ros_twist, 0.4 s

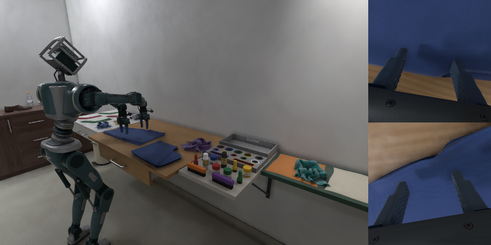R 582 -156 873, 0 1 -100, -12 -99 -1, 59. L 386 -114 878, 0 1 -100, -11 -99 -1, 60. Base. Camera -642 -1325 1403, 82 50 -29, 52 -85 -1

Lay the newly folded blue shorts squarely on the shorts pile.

right_twist: {linear: {x: -0.008, y: 0.009, z: -0.056}, angular: {x: 0.00, y: 0.00, z: 0.00}}
right_gripper: {position: 0.059}
left_twist: {linear: {x: -0.020, y: -0.025, z: -0.072}, angular: {x: 0.00, y: 0.00, z: -0.02}}
left_gripper: {position: 0.060}
cmd_vel: {linear: {x: 0.000, y: 0.000}, angular: {z: 0.000}}
